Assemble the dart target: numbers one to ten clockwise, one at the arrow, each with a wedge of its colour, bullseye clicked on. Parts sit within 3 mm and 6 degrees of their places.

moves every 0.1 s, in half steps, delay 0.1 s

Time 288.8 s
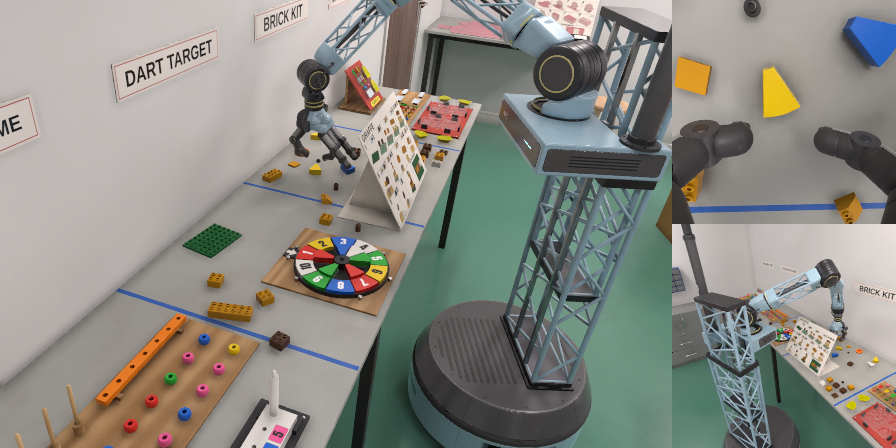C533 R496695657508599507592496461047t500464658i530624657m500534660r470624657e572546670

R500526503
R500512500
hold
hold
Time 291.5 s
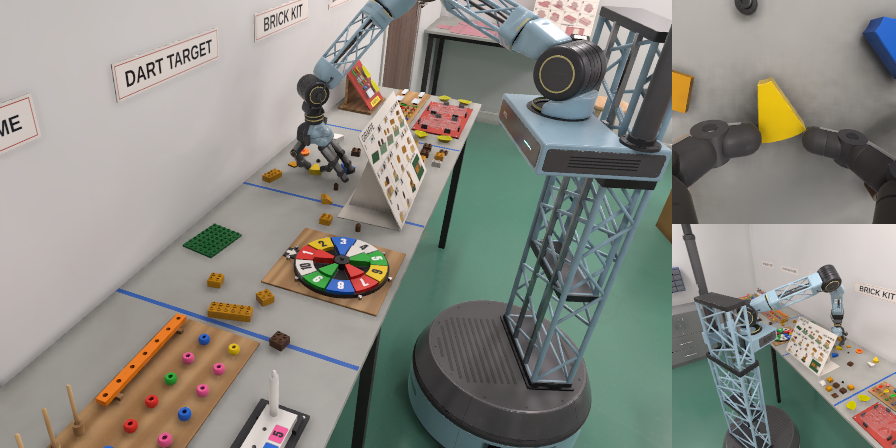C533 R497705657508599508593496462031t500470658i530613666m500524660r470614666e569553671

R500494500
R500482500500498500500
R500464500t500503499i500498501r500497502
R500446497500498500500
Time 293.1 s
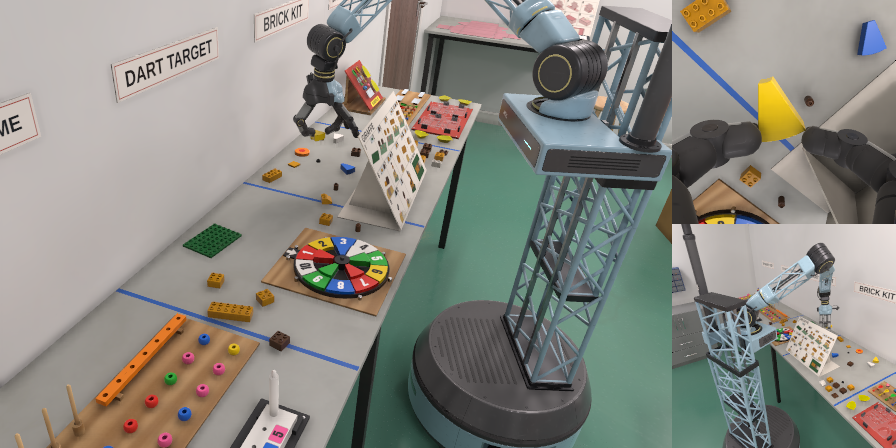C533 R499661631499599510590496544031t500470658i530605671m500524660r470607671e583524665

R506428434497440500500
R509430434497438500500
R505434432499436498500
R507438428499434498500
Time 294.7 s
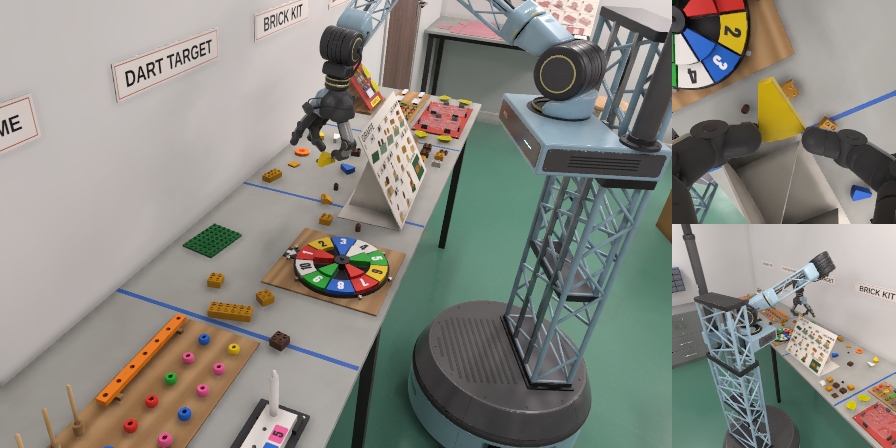C533 R503654572494600499431497572031t500470658i530605671m500524660r470607671e567538660

R506568434500440500500
R506570434500440500500
R504570435500440500500
R504570435500440500500
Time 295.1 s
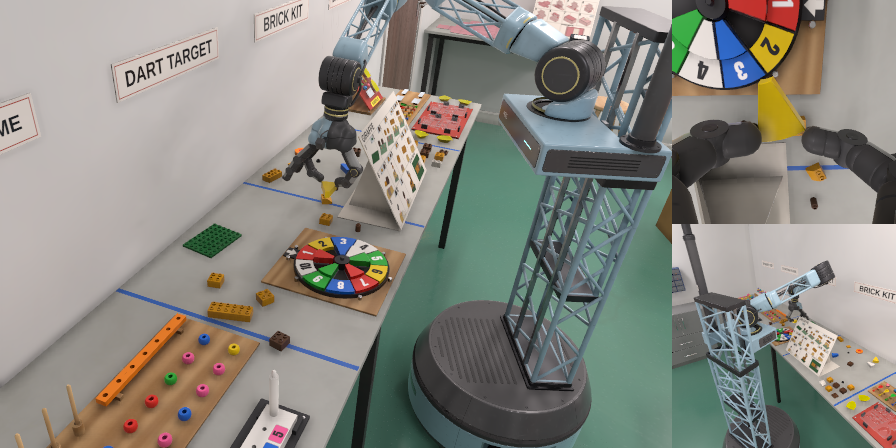C533 R504668559496600497407497537031t500470658i530605671m500524660r470607671e556551654

R506570436500442500500
R507572438500444500500
R505570446498452501500e463564463
R505568456498460501500e469560468
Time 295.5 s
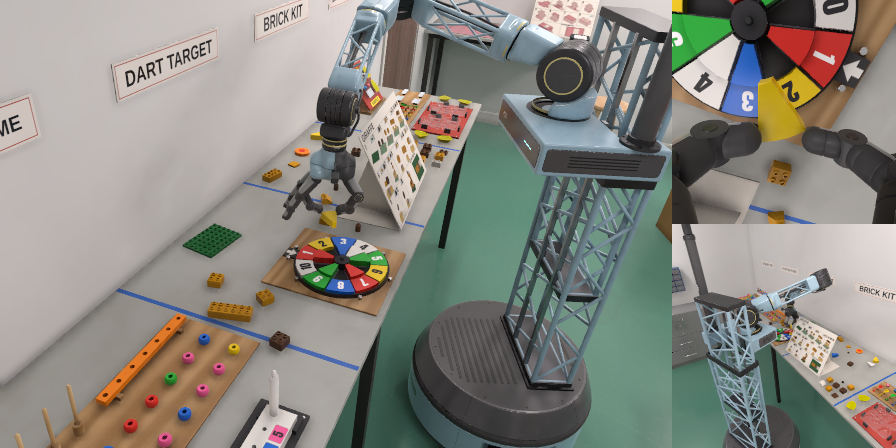C533 R505683546498600496400498496031t500470658i530605671m500524660r470607671e546563645

R503556473500474503500e479548478
R501540487501488502500e488528487
R500522497e494514492
R500508500
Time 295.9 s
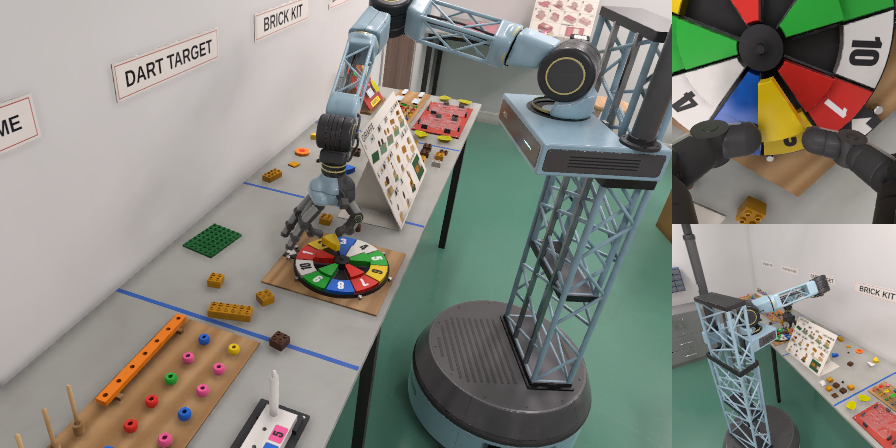C533 R506695539499600496403498475031t500470658i530605671m500524660r470607671e541573639

hold
hold
hold
hold
R497502500500500497500
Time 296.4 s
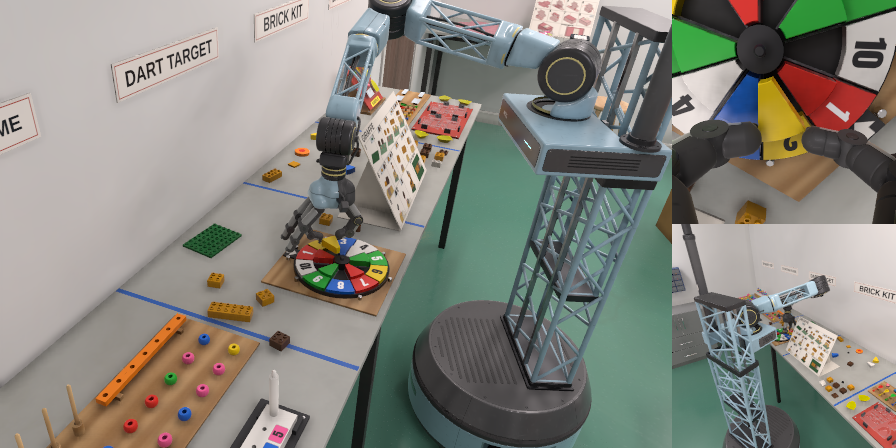C533 R506696539499600496403498476031t500470658i530605671m500524660r470607671e541574639

R497506500502500496500
R497510500
R500512497
R502512499
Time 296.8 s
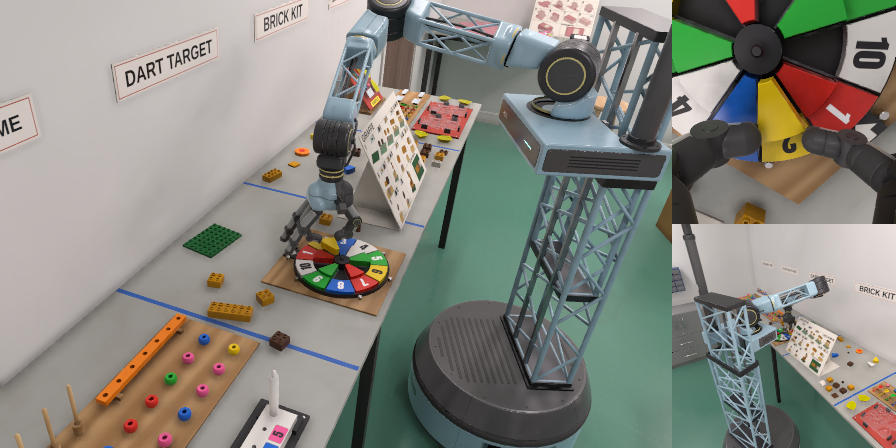C533 R505697539500600497403500476031t500470658i530605671m500524660r470607671e540575638

R500512500
R498512501
R500510500
R500508500
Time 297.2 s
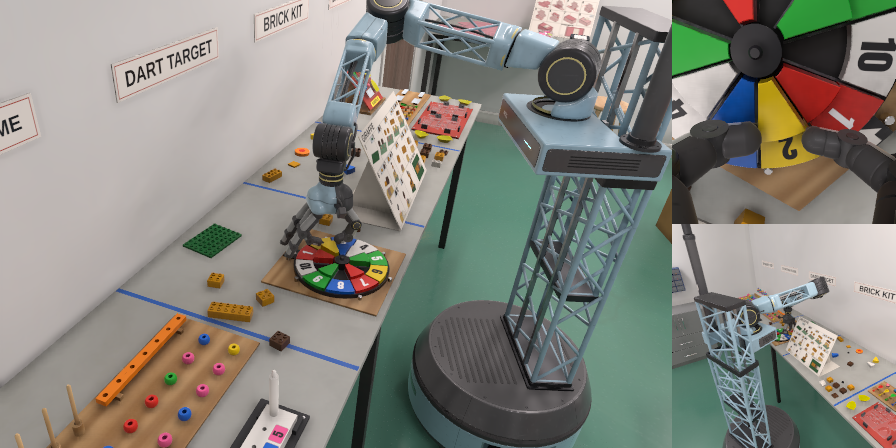C533 R505700539500600497403500476031t500470658i530605671m500524660r470607671e540576637

R500506500
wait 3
Rt500501499m500498499
R500498500t500501500m500499500
Rt500499500m500501500
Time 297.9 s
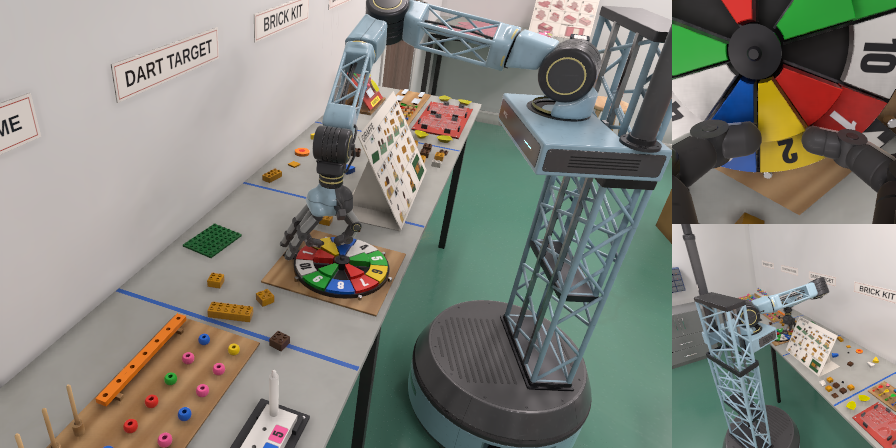C533 R505701539500600497403499476031t500470658i530605671m500524660r470607671e539577637

hold
Rt500498500m500502500
Rt500498500i500507496m500504500r500507496
Rt500499500i500513491r500512491
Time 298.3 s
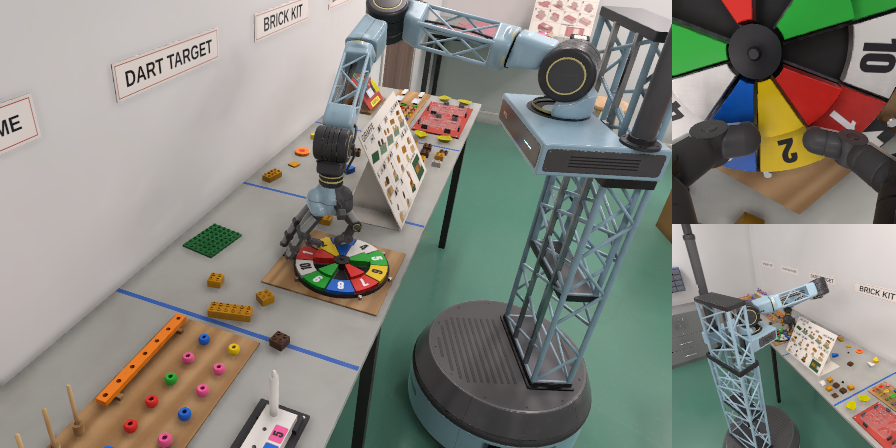C533 R505701539500600497403499476032t500469658i530605671m500525660r470607671e539577637

Ri500515489r500512491
Ri500512491r500509492
Ri500508494r500510491
R501494502t500498500m500503500r500508493
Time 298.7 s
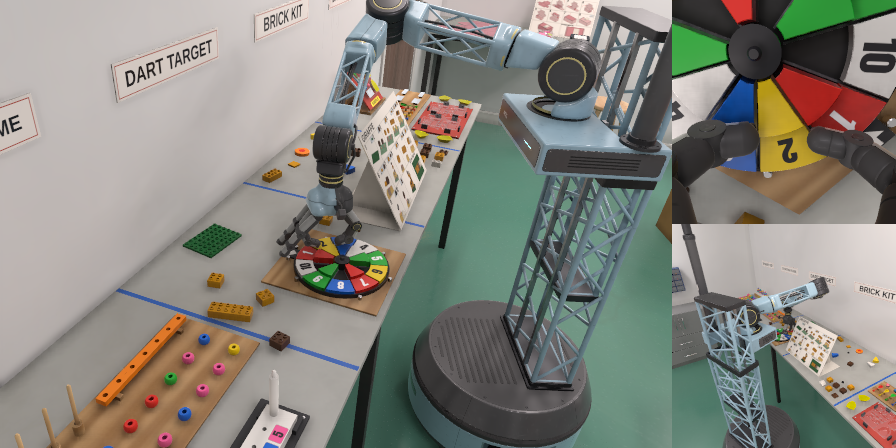C533 R505701539500600497403499476037t500468658i530620661m500528660r470616665e539577637

R501484502t500495500i500501499m500506500r500507494
R498468507500504500500i500501499m500505500
R493454518500510500500i500502498
R486450545500520500500r500505496
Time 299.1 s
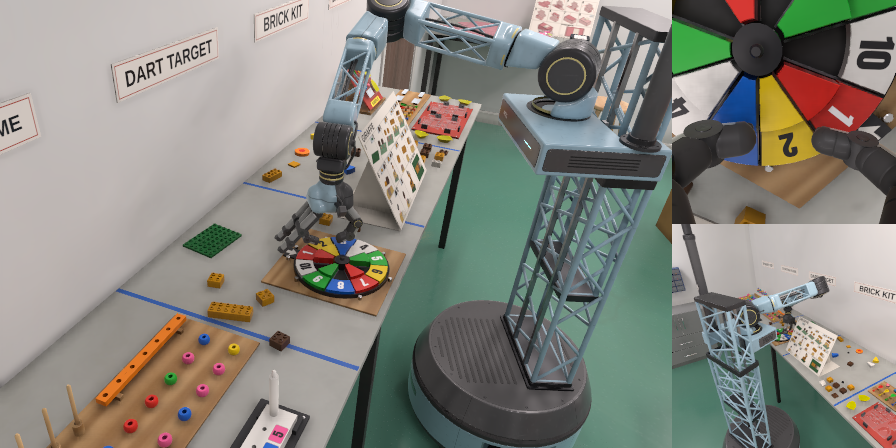C533 R505698540500600497403499477045t500465658i530623659m500533660r470621660e540575638

R476460579497534500500e538472562
R468476605497548500500i500503497r500502498e547482577
R463488619497554500500e551486579
R463494619498554501500e550486572
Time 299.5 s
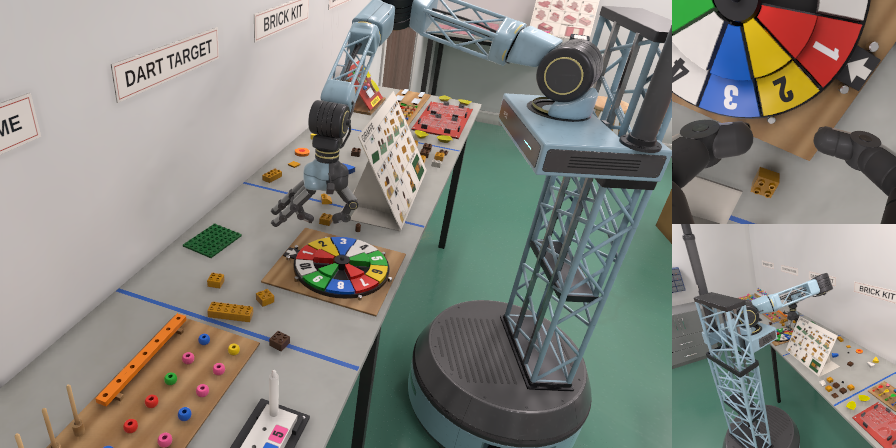C533 R501690554499600496400499499047t500464658i530622659m500534660r470625657e547568649

R463498619498554501500e551490569
R465500622498554501500e550490562
R469500627501552502500e552490561
R476500627501548502500e553492558
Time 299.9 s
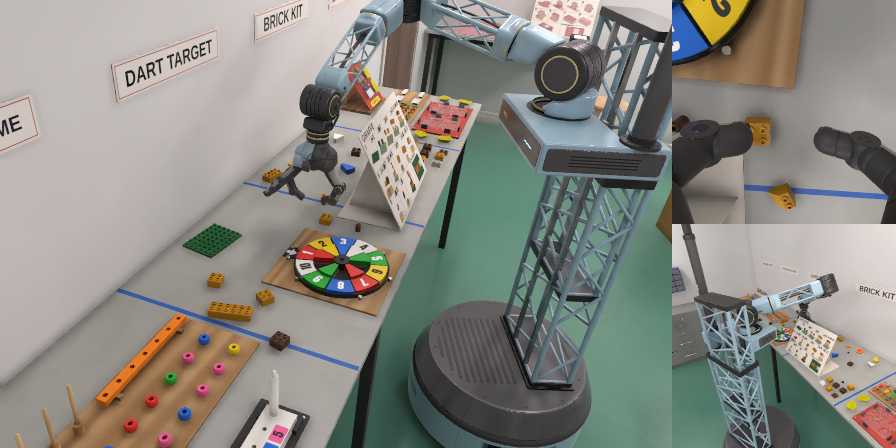C533 R494689578497600495407499536047t500464658i530622659m500534660r470624657e557566663

R482500627501544502500e557488557
R489500627500540503500
R493500626500536503500
R499500627500532500500
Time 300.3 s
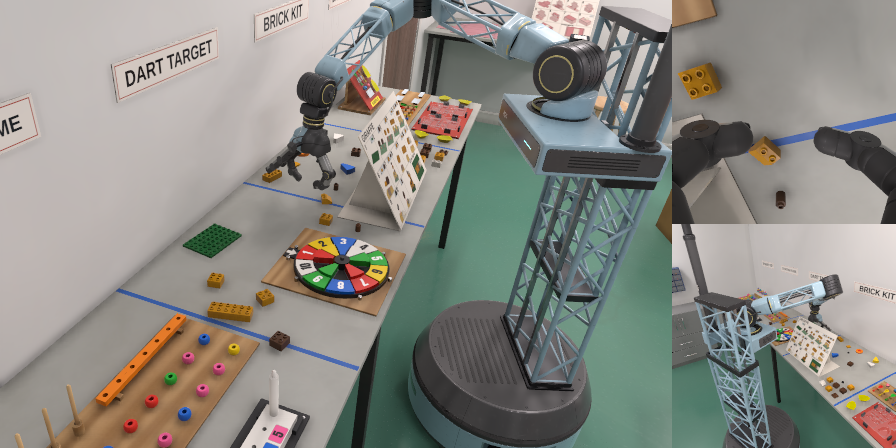C533 R490689604494600496423498564047t500464658i530622659m500534660r470624657e569564675

R505502628500528500500
R509500627501526502500e563496548
R513498627501524502500e563498546
R512498628501524502500e560500541
